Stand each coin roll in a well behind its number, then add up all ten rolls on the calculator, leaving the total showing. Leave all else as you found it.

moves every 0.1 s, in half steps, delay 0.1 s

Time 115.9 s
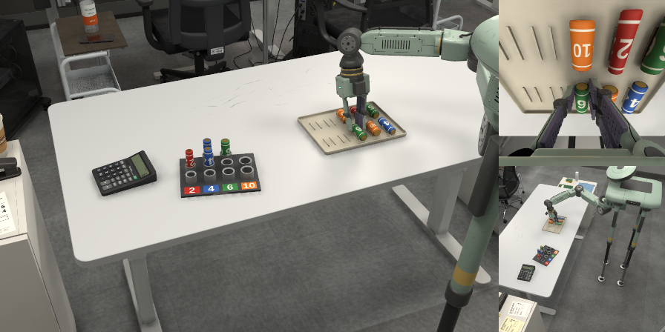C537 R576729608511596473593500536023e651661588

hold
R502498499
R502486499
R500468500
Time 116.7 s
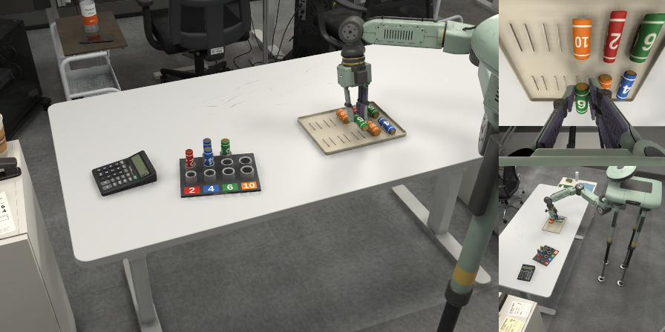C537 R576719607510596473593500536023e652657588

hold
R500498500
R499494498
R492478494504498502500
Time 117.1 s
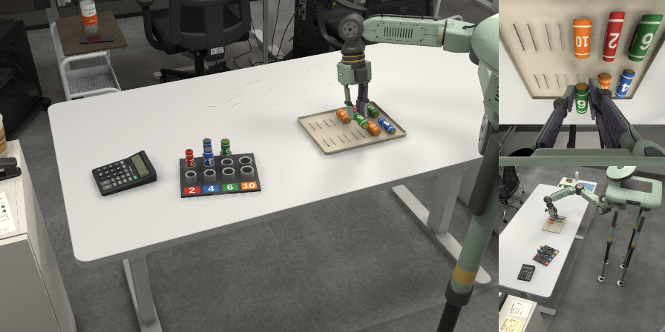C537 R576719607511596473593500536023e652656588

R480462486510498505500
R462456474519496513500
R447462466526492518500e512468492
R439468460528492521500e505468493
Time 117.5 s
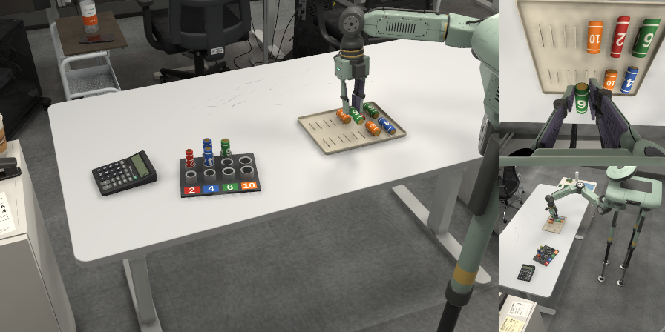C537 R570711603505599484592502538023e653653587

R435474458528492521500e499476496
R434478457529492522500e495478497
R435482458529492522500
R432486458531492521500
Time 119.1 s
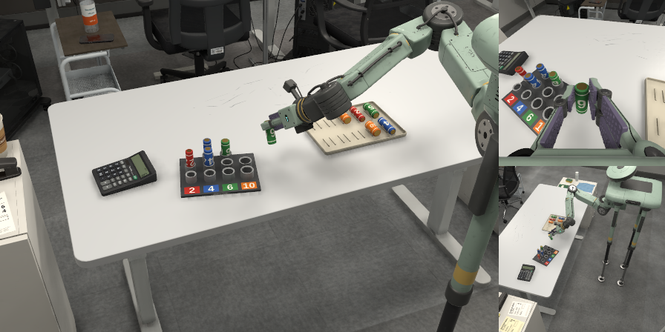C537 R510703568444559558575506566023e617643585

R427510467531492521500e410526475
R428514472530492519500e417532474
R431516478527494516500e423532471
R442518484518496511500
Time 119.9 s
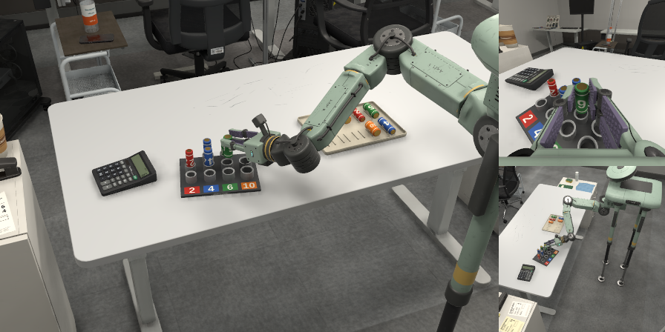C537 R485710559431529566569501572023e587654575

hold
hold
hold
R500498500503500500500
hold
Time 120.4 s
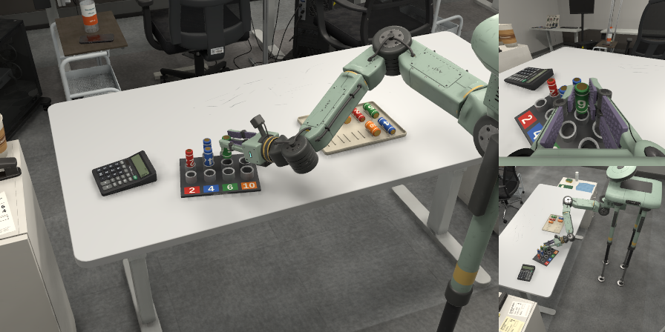C537 R485710559431530566569500572023e587654575

hold
R498512501
R498524501497500500500
R500524500
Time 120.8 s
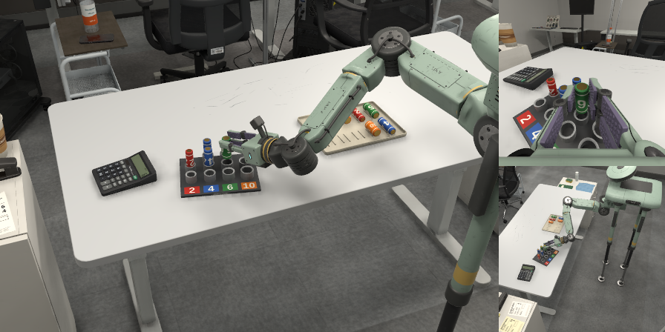C537 R484712560431529566569500572023e586655575

R500516500
R500512500
R500514500
R500516500
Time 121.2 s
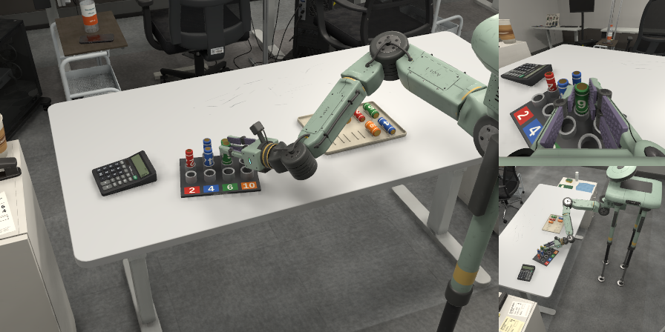C537 R484716559431530566569501572023e586658575

R500520500
R500516500
R500512500
R500508500
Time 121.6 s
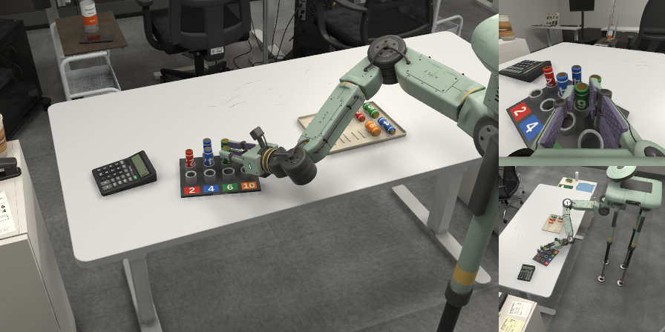C537 R484719559431530566569501572023e585660575

hold
hold
R500500500500500500515
R500500500500500500509
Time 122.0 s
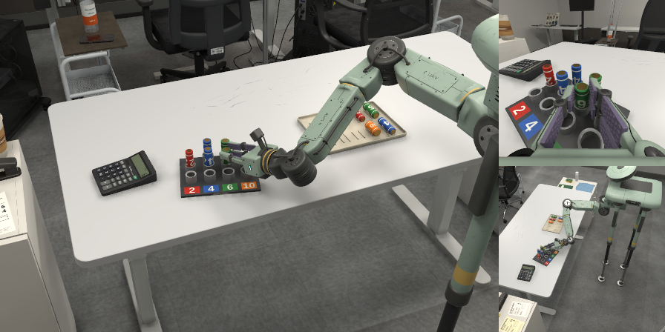C537 R484720559431530566569501572023e585661575

hold
hold
R502498499
R509484492e503484500
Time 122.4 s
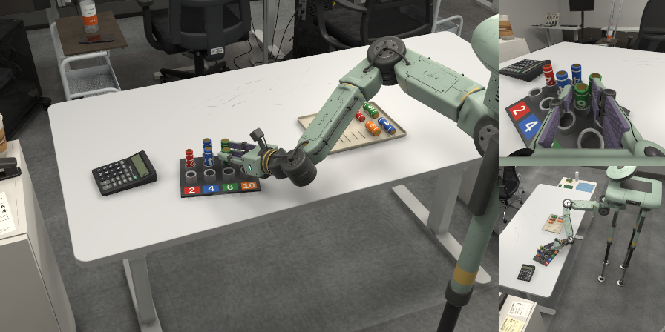C537 R484720559431530566569501572032e585661575

R518466487e508472503
R531450497495502497500e527460513
R544444515488504492500
R553456534480506486500
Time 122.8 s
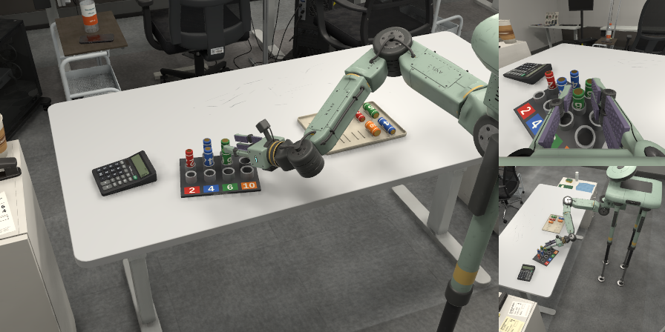C537 R491710559433534565570502571032e591653578

R559470547473508481500
R561484553469508479500
R560490554469508479500
R562492557469508479500
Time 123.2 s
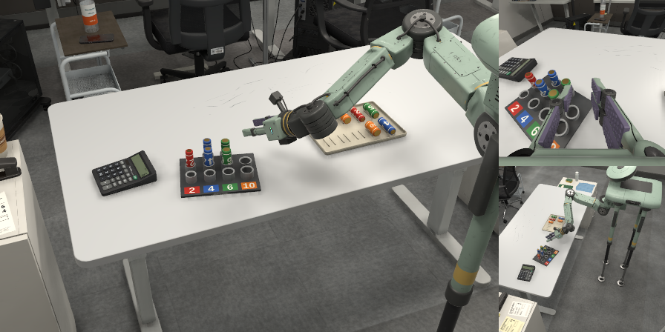C537 R502706568441554560574506567032e605647583

R562494557469508479500e584472512
R562498557469508479500
R561498556469508479500
R562500557469508479500
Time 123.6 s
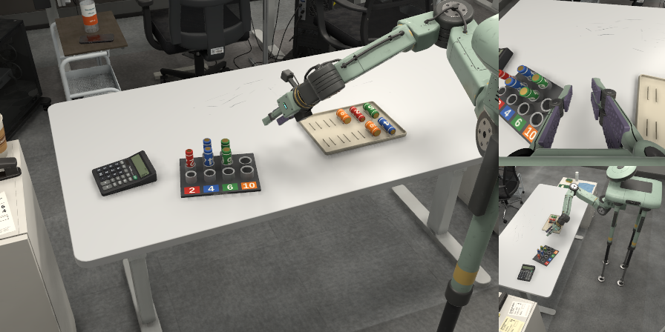C537 R516705581455575548579509561032e623642586

R561502556469508479500
R561506556469510479500
R560506554470510481500e538508502
R561506556470508481500e530506501
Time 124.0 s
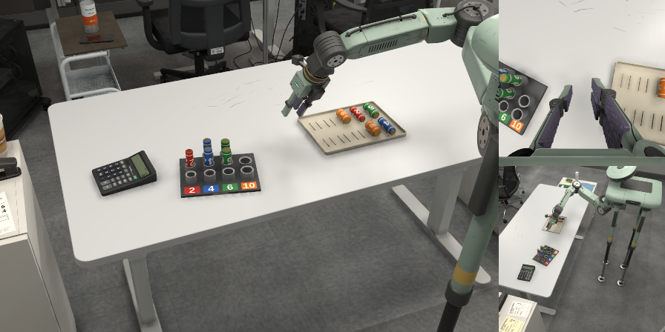C537 R529706593470590531584510553032e636642587

R561506556469508479500e520510502
R559508557469508479500e513514502
R559510557469508479500
R560512554471508478500
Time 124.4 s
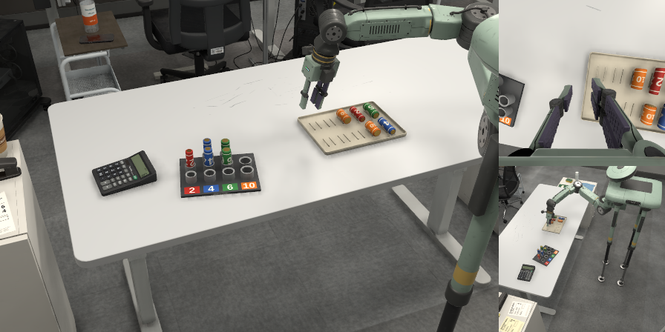C537 R543707605485598510588509546032e641644587

R560514554471508478500
R561516556471508478500e480518504
R558518556472508479500e470518505
R557520554472508479500e466524503
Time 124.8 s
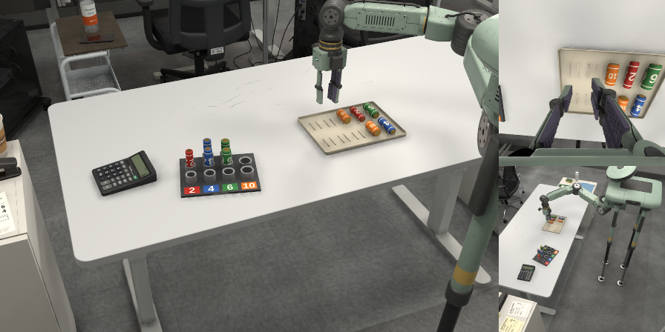C537 R556710617501599488592504539032e639649588

R553524550474508482500e461526504
R544528542484506487500e471524503
R530528529492502494500e486518502
R518524518
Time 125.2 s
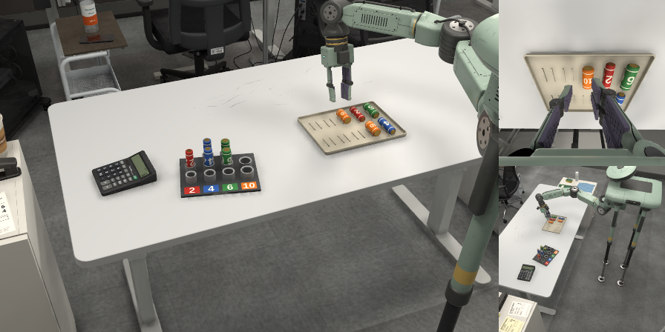C537 R566715627510595472594501534032e632654589

R508518509
R503510503
hold
hold
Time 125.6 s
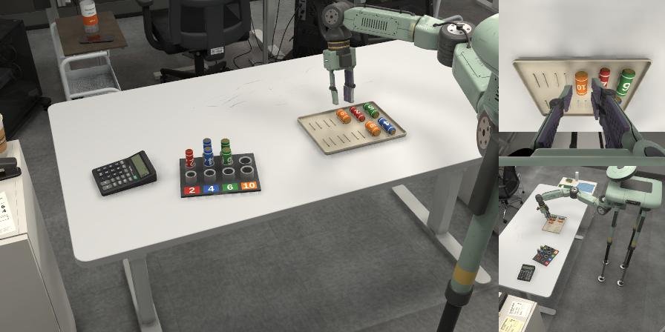C537 R568719629511595471594500534032e631657589

hold
hold
R498516501
R497532503
R498542501500498500500
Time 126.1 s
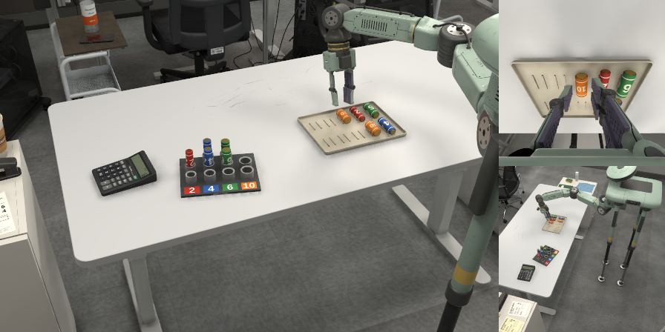C537 R568721629511595471594500534032e631657589

R498540501
R500530500
R500522500502500499483
hold
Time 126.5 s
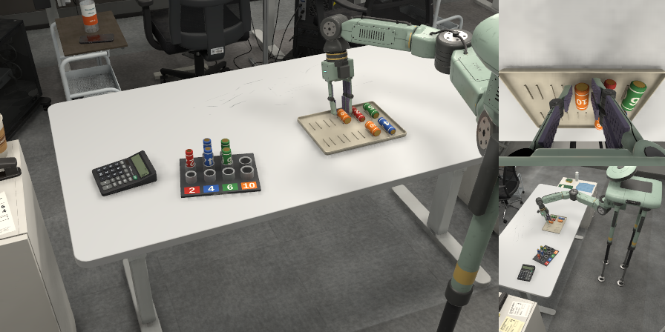C537 R567728629511595471594500535032e630662590

R500502500500500500500
R502500499
hold
hold
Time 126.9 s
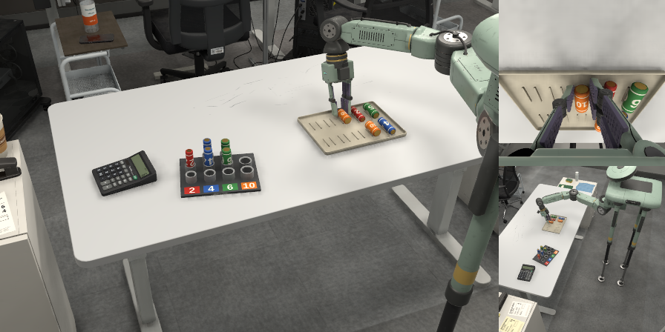C537 R568729629511595471594500535025e630663590

R500498500
R500486500e497484500
R500468500
R498450501
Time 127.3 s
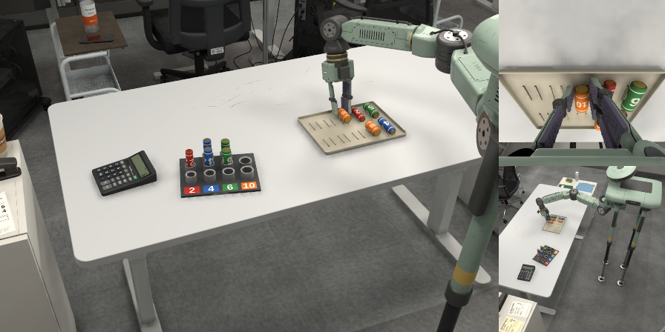C537 R568727629511595472594499535025e631662589

R500444500
R500462500
hold
hold
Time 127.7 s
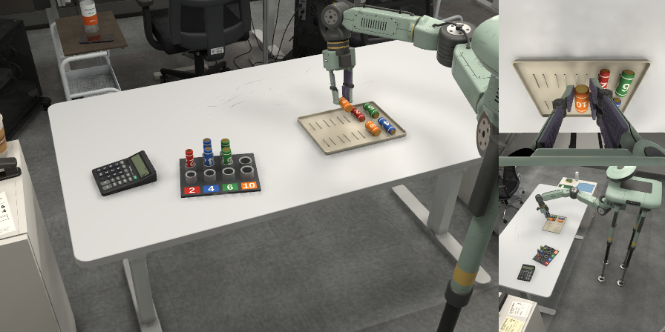C537 R568718629511595472594500535025e631657589

hold
R492478491503500503500
R483458480508498506500
R471454467519494513500e541460496
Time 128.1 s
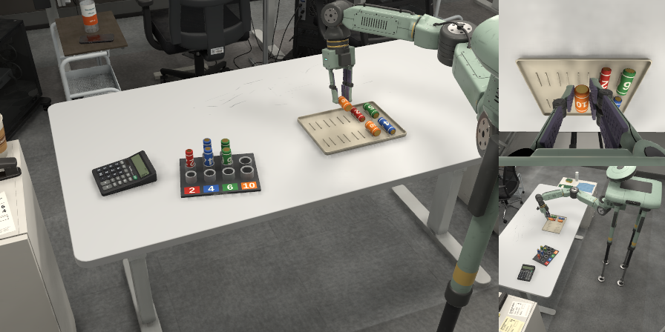C537 R566716628510596473594500535025e631656589

R461462454527492516500e554460493
R456470448530492519500e553466491
R453476445528492521500e545472491
R453482445528492521500e535476491
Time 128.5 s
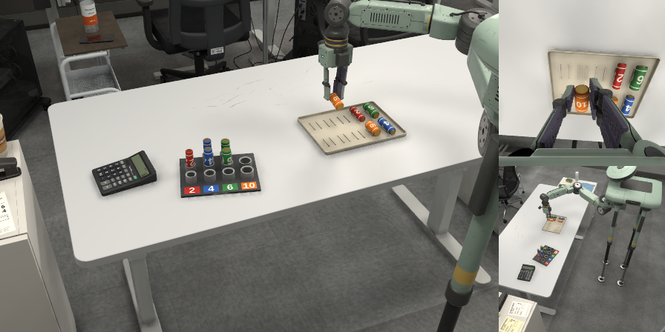C537 R558708618499600494591504541025e641648588

R451484442529492522500e528478492
R451486442529492522500e518480493
R450488445528492521500e510482494
R449492444528492521500e499484496
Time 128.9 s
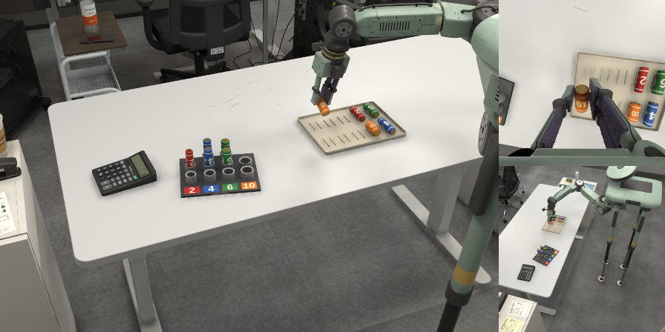C537 R547705606483597516587507548025e647643586

R448492442530492519500e492482497
R449494444531490521500e485484497
R448496445531490521500e476488500
R448498445528492521500e464494501
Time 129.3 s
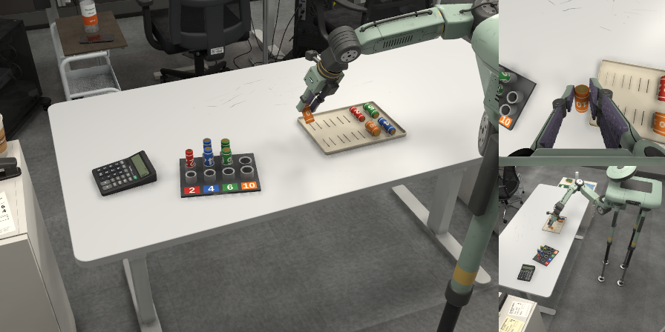C537 R536704593467587536583508556025e646639585

R446498443528492521500
R448500445531492521500
R445500445531492521500
R445502447530492519500
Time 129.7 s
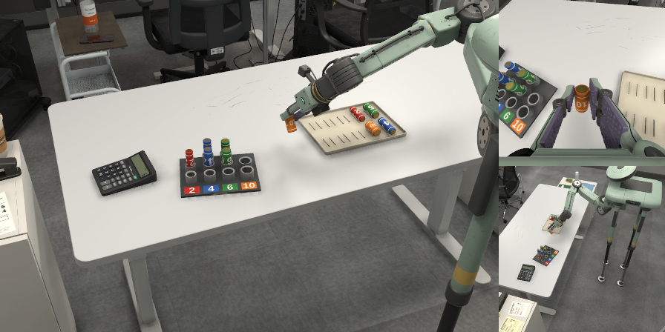C537 R524704581452571552578508562025e636639586

R445506447531490521500
R444508450531492521500
R443510452530492519500
R441512456530492519500
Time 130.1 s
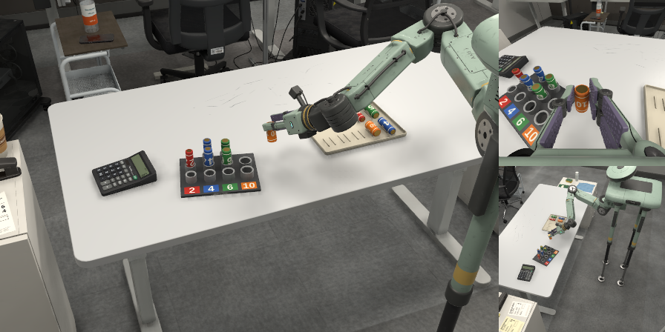C537 R512705570439549562573504568025e618644586

R442518457527492519500
R447520466518494511500
R456520477510498505500e445520482
R471516488
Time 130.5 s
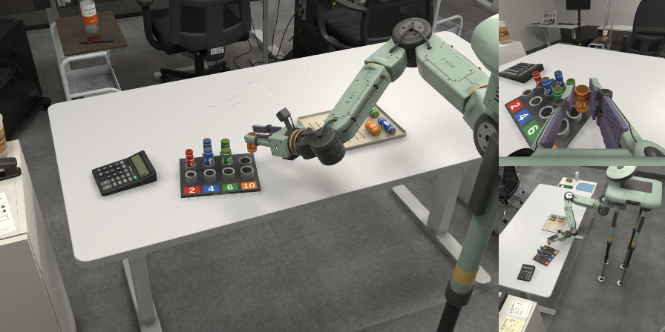C537 R499710562432531566570500572025e598653581

R482512494
R492506499
hold
hold
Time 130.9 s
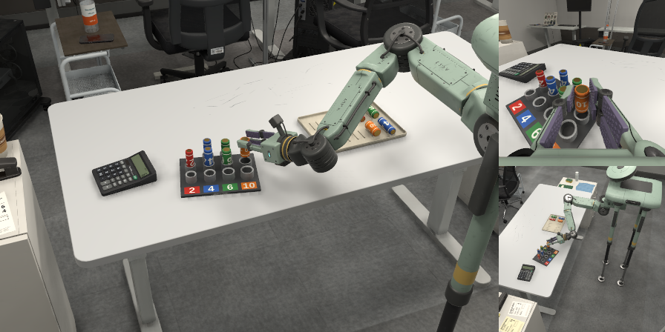C537 R497712561432531566570500572025e595654580

hold
hold
R502512499
R502524499
R500524500
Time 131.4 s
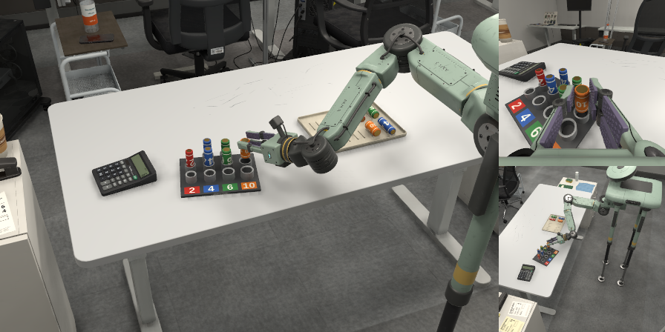C537 R497714561432531566570500572025e595655580

R500514500
R500512500
R500514500
R500516500
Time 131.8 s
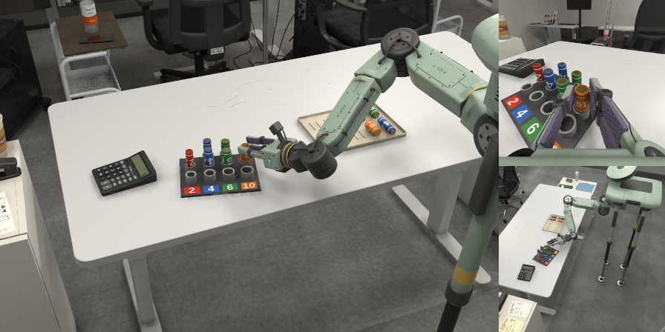C537 R497717561432531566570500572025e594658580

R502518499
R502516499
R500514500
hold
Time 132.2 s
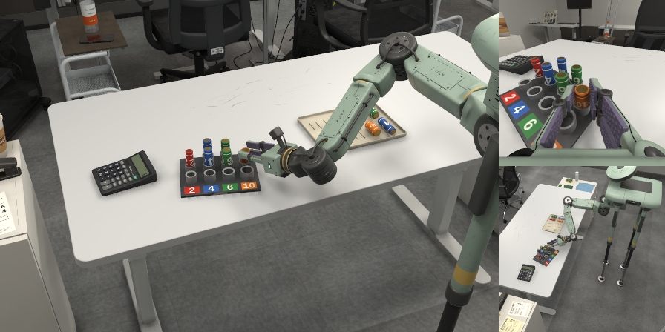C537 R497721561432531566570500572025e593660580

hold
hold
R500500500500500500514
R500500500501500502508
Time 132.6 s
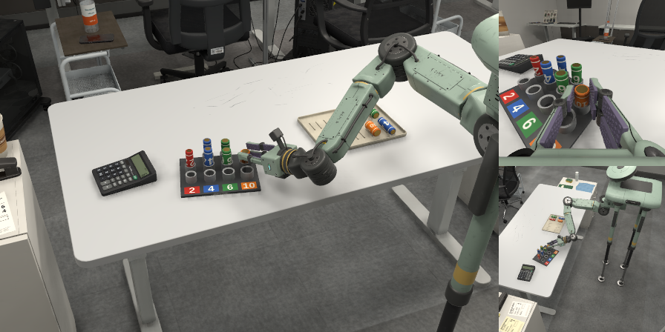C537 R497722561432531566570500572025e593661579

hold
hold
R505492496
R514476488
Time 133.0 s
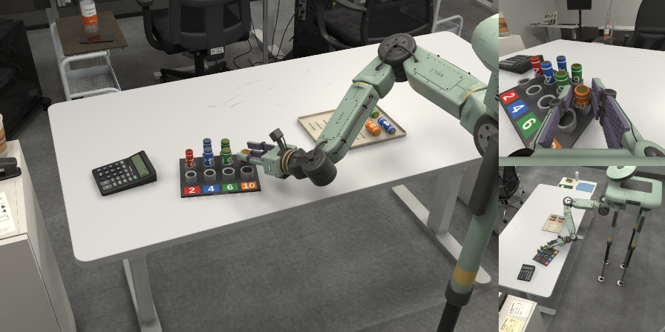C537 R497721561432530566570500572033e593661579

R525460492496500498500
R537446503490502495500e541452515
R546446523485504489500
R555460540479506484500
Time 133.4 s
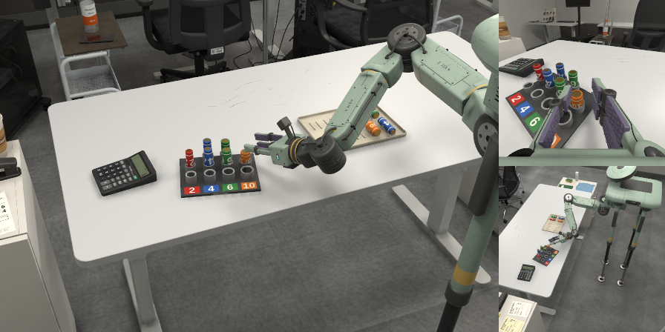C537 R503712560433535565570501571033e598655581

R558476553472508482500
R561484559470508481500
R562490557470508481500
R562492557470508481500
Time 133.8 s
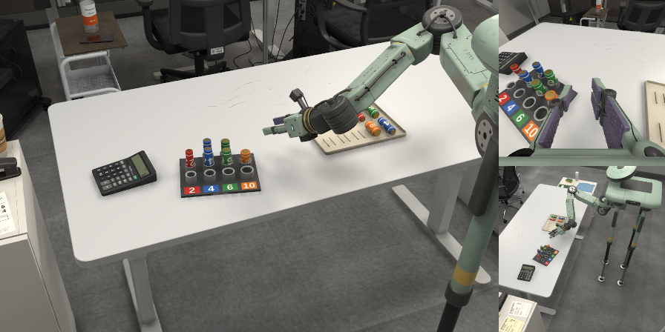C537 R516707572443557559574506567033e618646586

R561496559470508481500e584468497
R562498560469508479500
R561500559469508479500
R561502559472508479500
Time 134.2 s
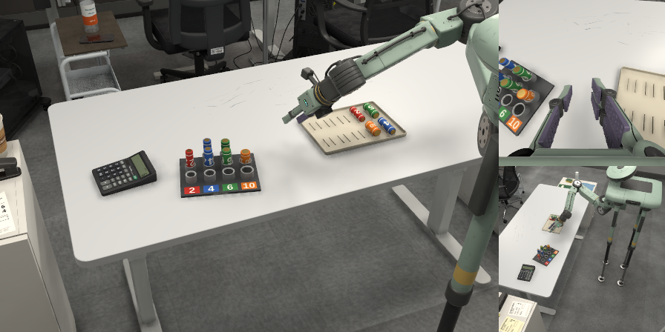C537 R530706584456576547579509560033e637639586

R562502560472508479500
R559504557470508481500
R561504559470508481500
R561506559470508481500e524508498
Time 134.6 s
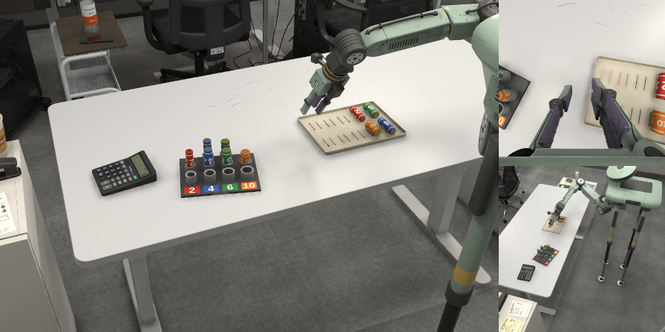C537 R543707597471591531584509553033e649639585

R561508559470508481500e511512501
R561510559471508478500e501516504
R559512557471508478500e492518507
R559512560472508479500e485516507
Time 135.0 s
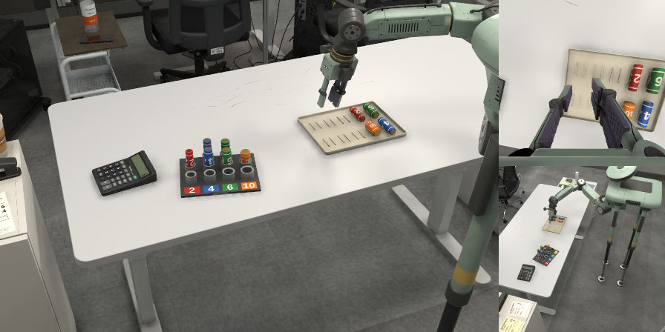C537 R556708610486599510588507547033e653642585

R558514558472508479500e481520508
R559516557472508479500e474522509
R558520556473508481500e465524511
R554524554474508482500e459526511
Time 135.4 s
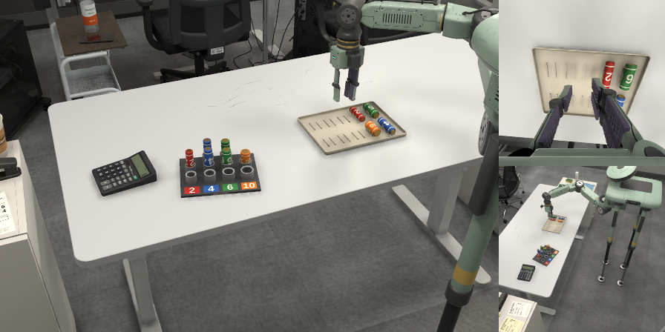C537 R569712623501599489592504540033e649646587

R543524545480506486500
R536526535489504491500
R522526523
R512522514500500497500
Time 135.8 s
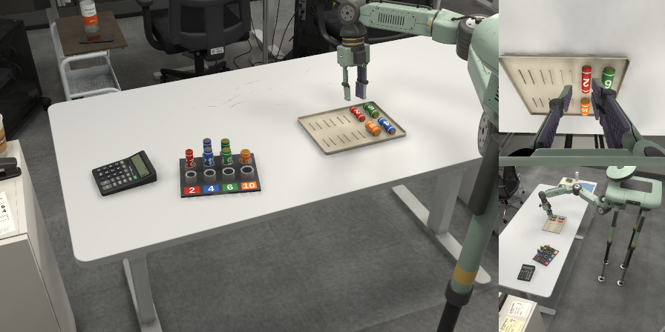C537 R578718632508597476593501536033e642653589

R504514505
hold
hold
hold
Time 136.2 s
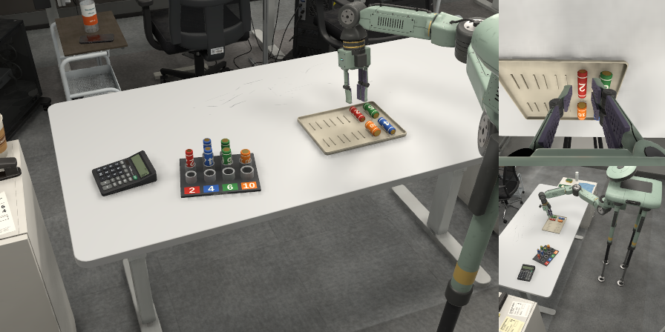C537 R579719632509597476593500536033e642654589

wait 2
R501516502
R500530503
R500540503e500516500
R500538500e500512500
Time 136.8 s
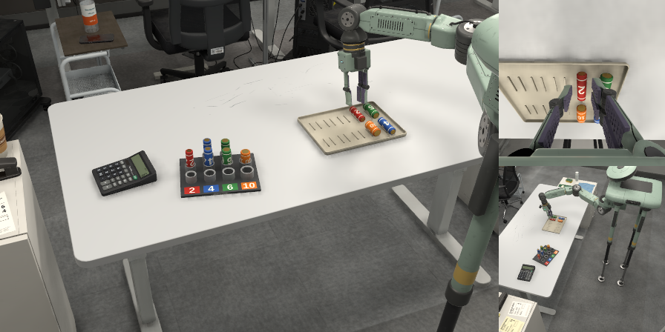C537 R579723633509597476593500536033e642656589

R500528500
R498518501502500499477
R500508500
R502502499
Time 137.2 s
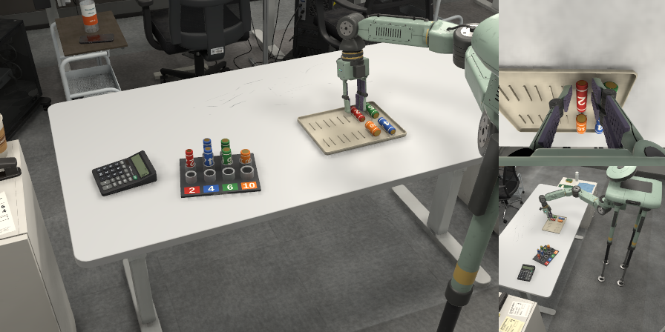C537 R579729633510597476593500536032e641659589

R502500499
hold
hold
R500498500
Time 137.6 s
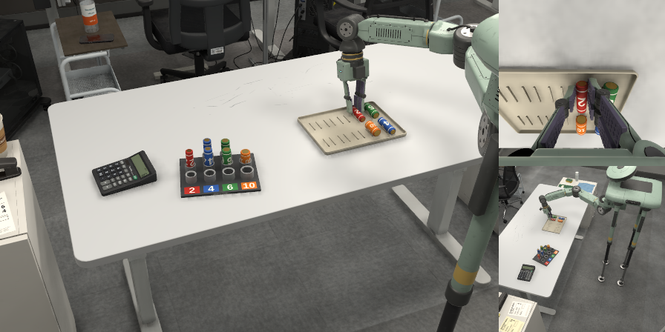C537 R579729633510597476593500536019e641659589

R500486500
R500468500
R500452500
R500444500e503472495
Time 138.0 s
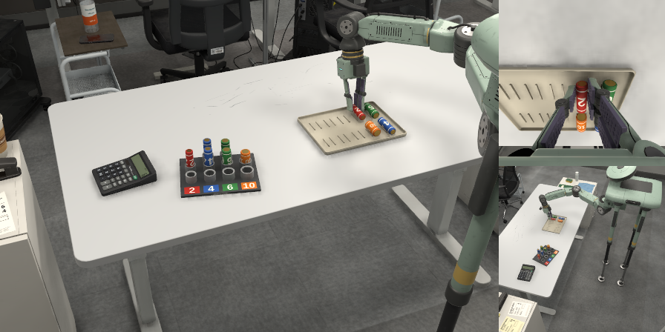C537 R579726633510597476593500536019e642657589

R500464500498500501500e500480497
R500488500e499492498
hold
hold
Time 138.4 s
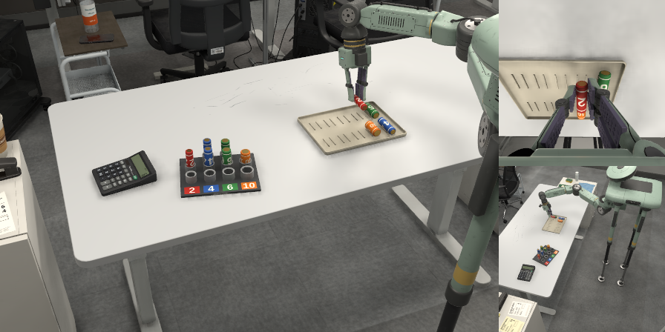C537 R579719633509597476593500536019e642653589

R493476492504500502500
R484454482507498505500
R465444462516496510500
R446446443523494515500e538454486
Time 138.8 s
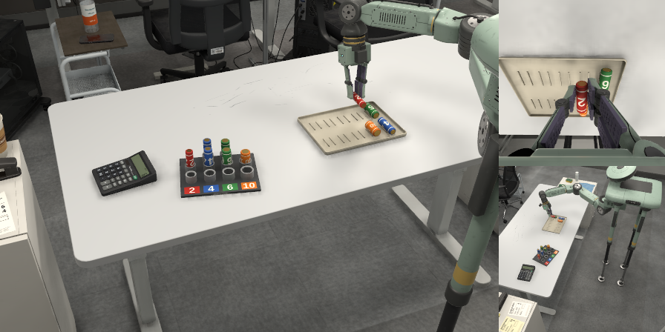C537 R577714631507597479593501537019e644651588

R433454431526492518500e534454484
R426464426527492519500e522462486
R424474423527492519500e512470490
R422476424527492519500e501472492
